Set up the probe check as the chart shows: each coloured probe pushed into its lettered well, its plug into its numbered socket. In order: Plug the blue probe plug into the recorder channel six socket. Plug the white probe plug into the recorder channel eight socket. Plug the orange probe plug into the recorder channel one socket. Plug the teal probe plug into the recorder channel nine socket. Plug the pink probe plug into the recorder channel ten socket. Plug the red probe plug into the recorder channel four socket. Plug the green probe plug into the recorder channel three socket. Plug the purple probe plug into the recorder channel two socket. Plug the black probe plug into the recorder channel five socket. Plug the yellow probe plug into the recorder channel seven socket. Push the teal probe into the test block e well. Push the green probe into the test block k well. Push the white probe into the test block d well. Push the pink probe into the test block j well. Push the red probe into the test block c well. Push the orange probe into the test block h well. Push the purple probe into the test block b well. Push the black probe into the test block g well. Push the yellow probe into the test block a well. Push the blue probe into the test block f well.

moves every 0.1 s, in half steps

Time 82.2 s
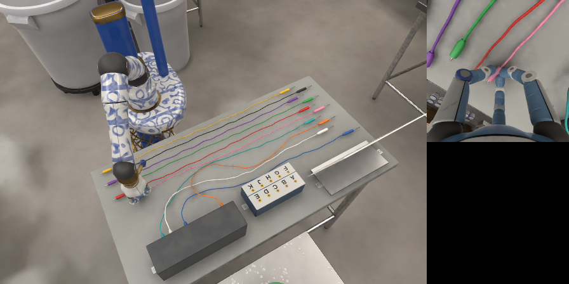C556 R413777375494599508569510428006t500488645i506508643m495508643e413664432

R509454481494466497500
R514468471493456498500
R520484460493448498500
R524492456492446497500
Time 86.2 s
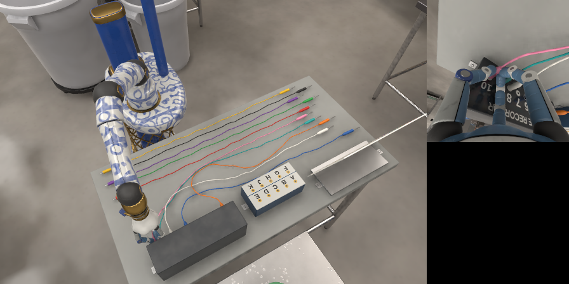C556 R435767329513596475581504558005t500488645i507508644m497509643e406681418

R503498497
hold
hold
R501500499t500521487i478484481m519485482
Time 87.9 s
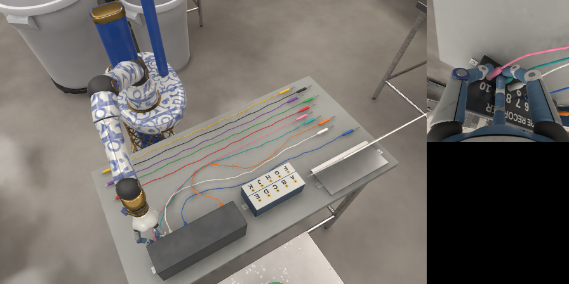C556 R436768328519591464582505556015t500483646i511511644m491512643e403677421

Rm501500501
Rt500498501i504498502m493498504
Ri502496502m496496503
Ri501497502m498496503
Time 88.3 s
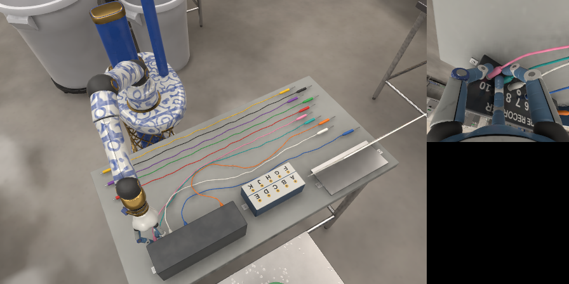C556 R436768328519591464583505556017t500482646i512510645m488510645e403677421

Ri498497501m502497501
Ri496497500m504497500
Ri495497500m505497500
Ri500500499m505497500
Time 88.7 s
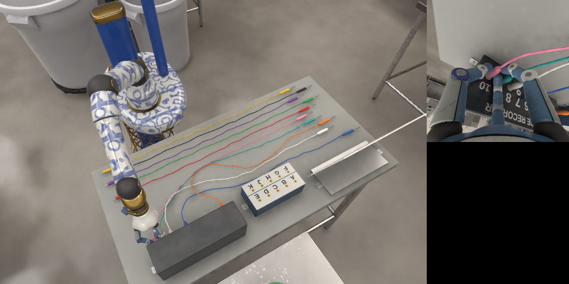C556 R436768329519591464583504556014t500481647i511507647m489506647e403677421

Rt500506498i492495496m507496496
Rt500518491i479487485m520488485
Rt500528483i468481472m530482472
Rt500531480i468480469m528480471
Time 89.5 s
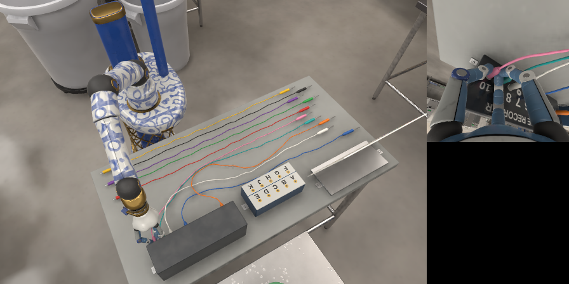C556 R436768328519591464583504556005t500483646i506505644m496504643e403677421

R510494488
R513496485m525480476
R512496486497498500500i471479472m524480476
Ri469481470m527482472
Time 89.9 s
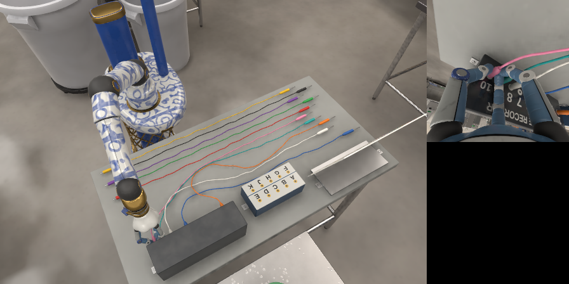C556 R436768328519592465583504556005t500483646i507505645m497504643e404678420

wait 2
R513496491t500529482m527481473
R514496492
R516496491
R516496491
R516496491
hold
R516496491
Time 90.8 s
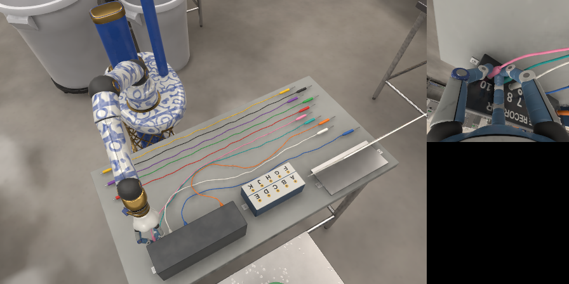C556 R437768328518592465583505555004t500483646i507504645m498504643e404678420

Rt500530481
hold
R517496492
R519494494
R520494495
R521494494
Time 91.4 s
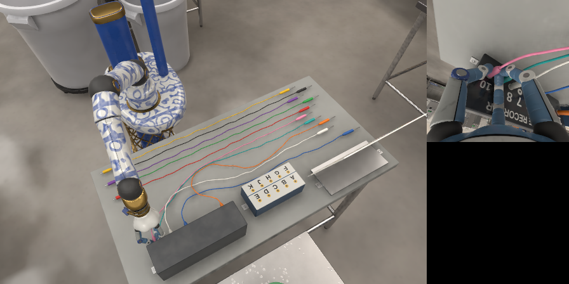C556 R437768328518592465583505555004t500482646i507504645m498504643e404677420

hold
hold
R513494496t500517492i482490487m515490488
R506494497496496498500t500501500i499500500m500500501
R500496500t500499500i500501500m499501500
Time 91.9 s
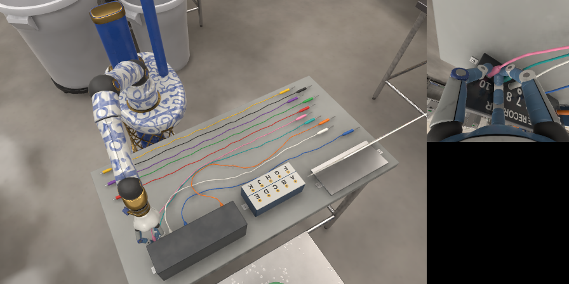C556 R437768328518591464583505556006t500480647i508504645m497504643e404677421

R494496503497498497500i501501500m499501500
Rt500500499i500500499m499501499
Rt500499499i501500499m498501499
R499500501t500498499
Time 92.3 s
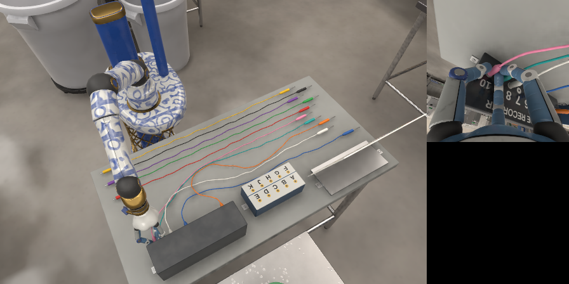C556 R437767328520591463583505556011t500479646i510507646m495505643e403676421

Ri501499499
Rt500501500
Rt500502500i501499499
Rt500504500
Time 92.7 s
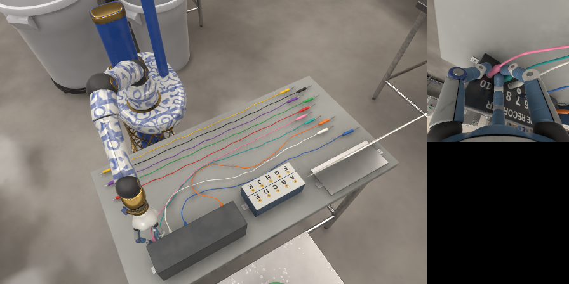C556 R436767328520591463583505556013t500478646i511507645m494506643e402676421

R497504500501500501500
R497508500t500501501i504501502m495501504
R499506501501500501500t500503501i504502502m497500504
Rt500504499i497498499m499498500
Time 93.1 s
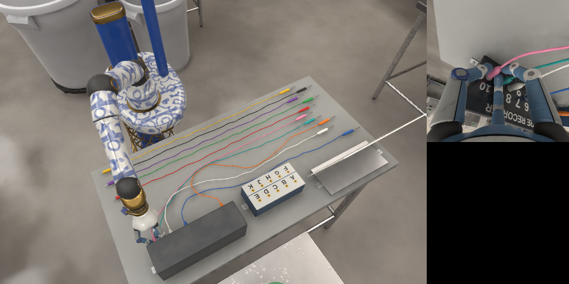C556 R436769329519591464583505556015t500481647i514508646m491507646e402676421

Rt500515492i482490489m515490489
Rt500516491i479488487m518488486
R501498499t500513493i486491491m514490490
R503496497t500516491i486489490m512489490
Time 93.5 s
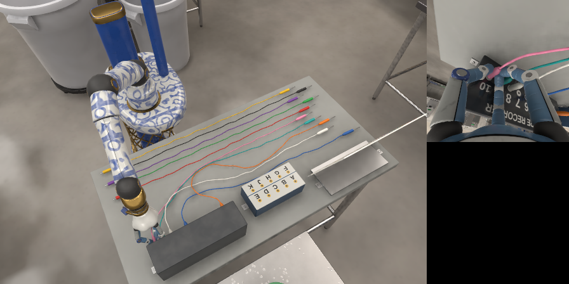C556 R436768329519591464583505556007t500483646i508507643m495506643e403676421

R507496493t500519489i483487487m515487488
R510496490t500522486i480484483m518485484
R512498486t500525484i477483479m520483481
R510498485t500527482i474481476m522482478
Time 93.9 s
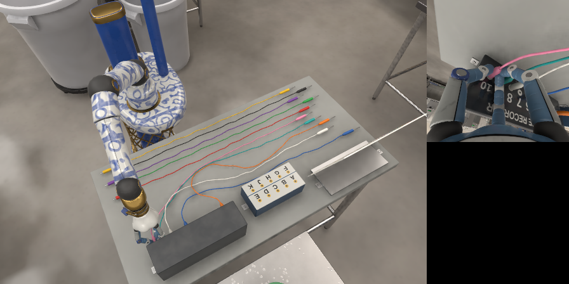C556 R436768328518592464583505556005t500484645i508506643m497505642e403677420

R512498486m521482480
Rt500526484i472482475m523483477
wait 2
R512498492
R513498493
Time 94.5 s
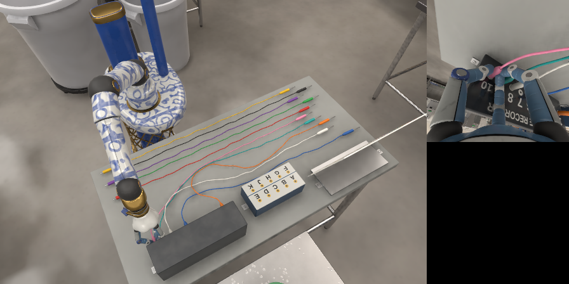C556 R436768328518592464583505555005t500484644i508506643m498506641e404678420

R514498492
R517498492
hold
hold
hold
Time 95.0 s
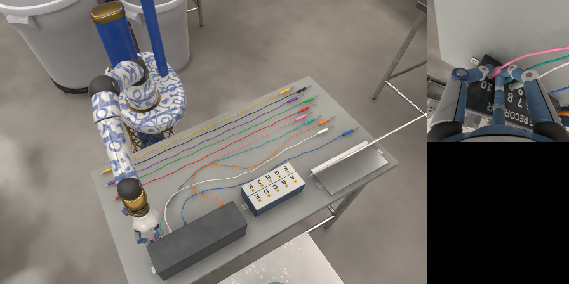C556 R436768328518592464583505555005t500484645i508506643m498505641e404677420

R516498494
hold
R519498494
hold
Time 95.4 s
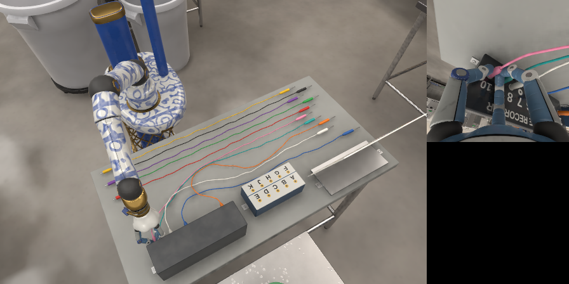C556 R437768328518592464583505555005t500484645i508506643m498505641e404677420

hold
hold
R510498496t500520488i478486482m518487484
R504498499497496497500t500507497i492495495m507495495
R499498501t500499500i501500500m500501500
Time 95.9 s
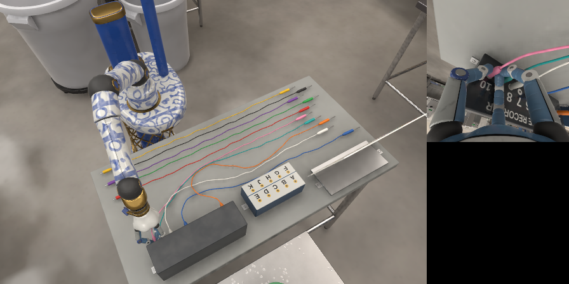C556 R437768328519591464583505556007t500482645i508506643m497505642e404677421

R494498503i501501500m499501500
R497500503499498499500t500500499
R497500503
hold
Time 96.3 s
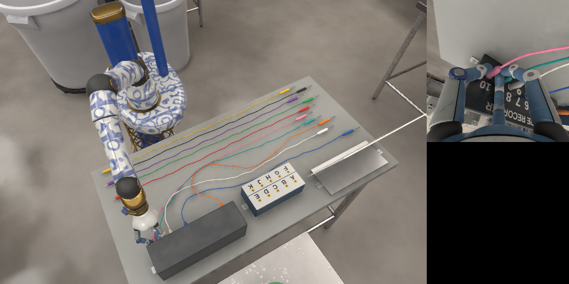C556 R436768328520591463582505556011t500481645i510508644m496507642e402676421

hold
hold
R500502500501500501500
R501502501503500503500t500501500i500497500m497498502
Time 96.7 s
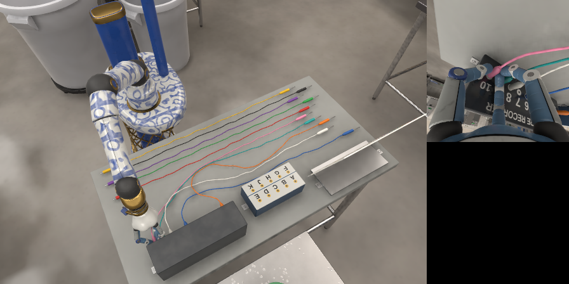C556 R436768328520591464582505557011t500481645i510508644m495507642e402676421

R501502501t500513495i486489491m510490493
Rt500523487i474483479m522484480
Rt500526484i471483474m527483474
Rt500527484i472483475m527483474
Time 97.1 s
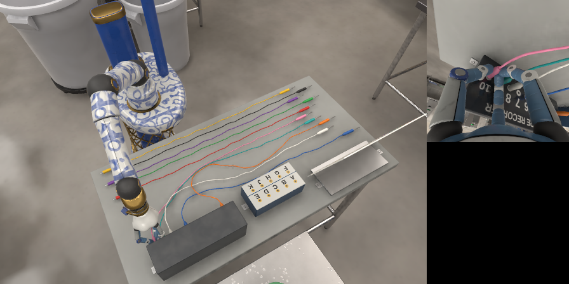C556 R436769328519591464582505557005t500483644i507506643m497505642e403677421

R501498499t500526484m526483475
R503496497
R506496495
R509496492
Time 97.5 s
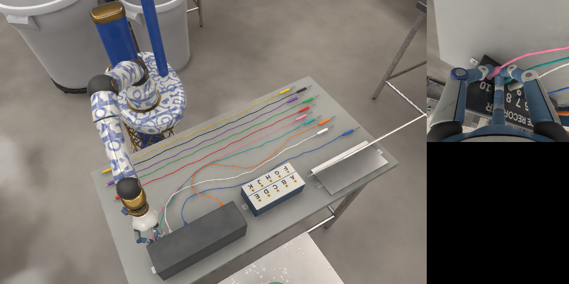C556 R436768328519592464582505556005t500484644i507506643m497505642e403677421

R512498489
R512498486
Rt500525485m524482476
Ri472482474
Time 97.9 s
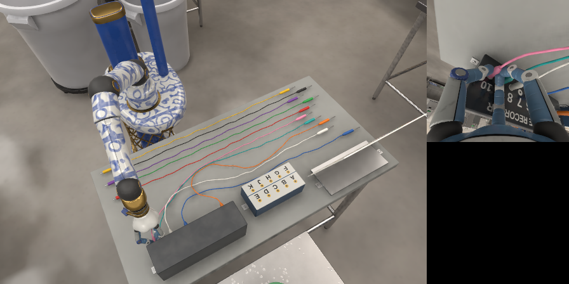C556 R436768328518592465583505556005t500484644i508506643m498505641e404678420

R510498490
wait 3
R512500492
R514502492
hold
hold
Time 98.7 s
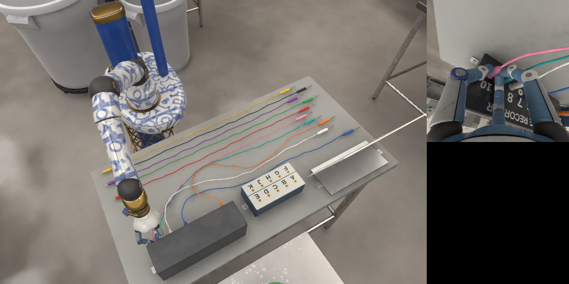C556 R437768327518592464583505556005t500483644i507506643m498505642e404678420

hold
R506500497t500513493i484490489m514490489
R501500501499498499500t500500499i499500500m501500500
R497498506t500499500i501500500m499500500
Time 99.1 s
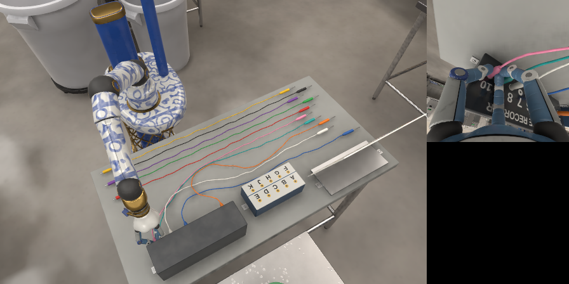C556 R437768327519591463582505556006t500482644i508506644m497505642e403677420

R493496507499500499500i501501500m500501500
R494498505t500501500i500500499
hold
hold
Rm501499498
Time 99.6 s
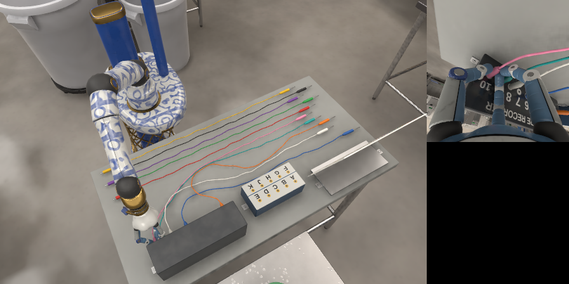C556 R436768328520591463583505556010t500481644i510508644m495506642e402676421

Rt500501499m502499498
hold
R497496503
R488478519500504500500m502498499
R477460537503512500500m502499499
R468456548508526500500t500499501i503501501m496501501
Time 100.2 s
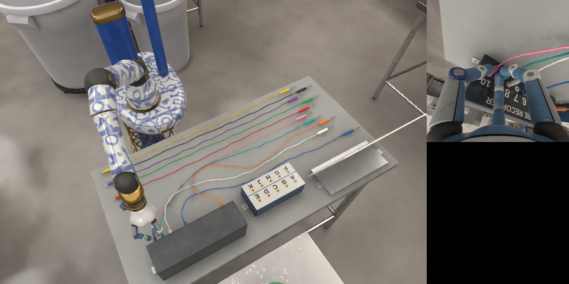C556 R434764332518591462585505553009t500482644i510507644m496505642e401671425

R463466551514540501500t500495502i508503502m488505503
R463480548518548499500i508504502m487506503
R463488548518554499500t500497502i507503502m489505503
R460496548518556499500t500499501i504502501m493502502
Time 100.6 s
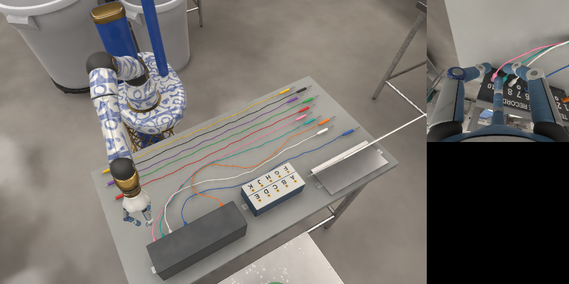C556 R426759343508594468597499523025t500478646i517511646m484511645e405663433

R460496548520556501500
R461496547520556501500m498500501
R460498548520556501500
R457498551520556501500
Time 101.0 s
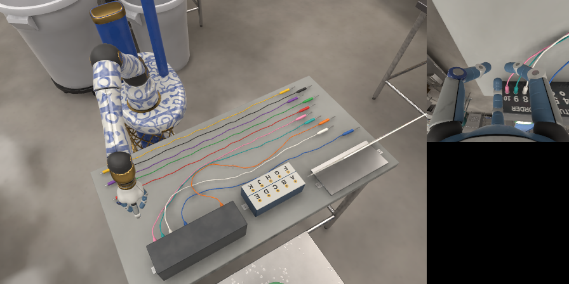C556 R418759352499597478599498488029t500477646i519511646m481511646e408659437

R453498555520556501500i501500500
R448496559520556501500
R444496563518556499500
R441498566518556499500
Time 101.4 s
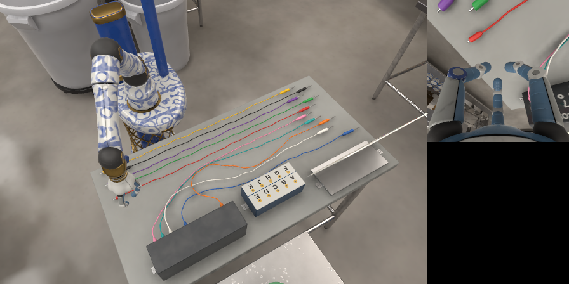C556 R408758364494600492586501450029t500477646i520511646m480511647e408656440

R442498564520554501500
R450504552518548499500
R459512535514538501500
R470526514508522500500
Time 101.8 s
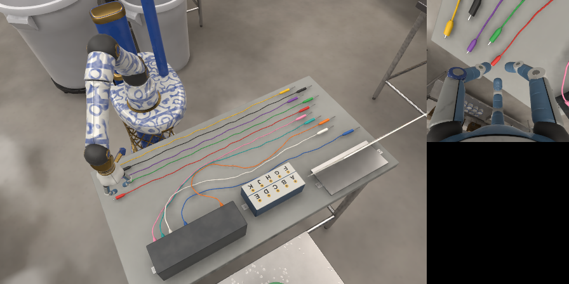C556 R397759376495600506563508422029t500477646i520511646m480511647e406655442

R482534498
R492526494
hold
R500500500
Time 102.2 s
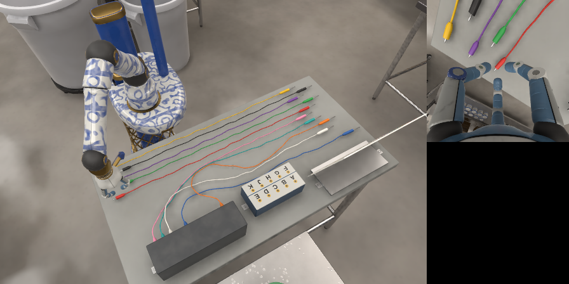C556 R394764377495599509558510419029t500477646i520511646m480511647e405658439

hold
R499502499
R503520494
R506538492
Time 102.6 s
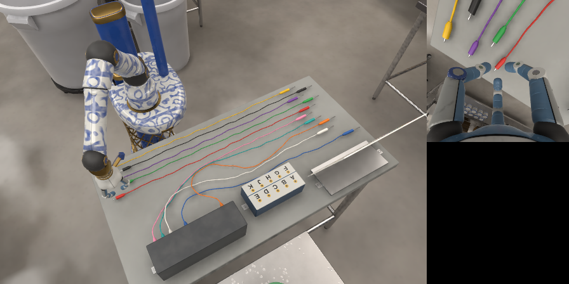C556 R394766376495599509558510419029t500477646i520511646m480511647e405658438

R507548490
R507548493
R504538496500500500500
R501530499t500502500i499499500m501499500
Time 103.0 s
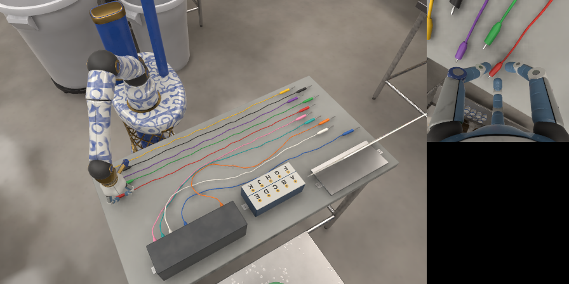C556 R395775375495599509558511419029t500477646i520511646m480511647e406663432

R500520500t500504499i495497498m506497498
R499512501t500501500i499499500m502499500
R499508501t500504500i497498500m504498500
R499506501t500503501i498499501m503499501
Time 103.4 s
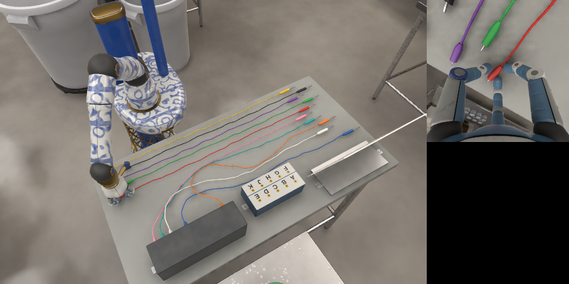C556 R395778375495599509558510419023t500480646i518510646m484509646e405664431

R500506503t500504501m503498501
Rt500504501i497498501m503498501
Rt500503500i497498501
Rt500500499i497498500m499501500
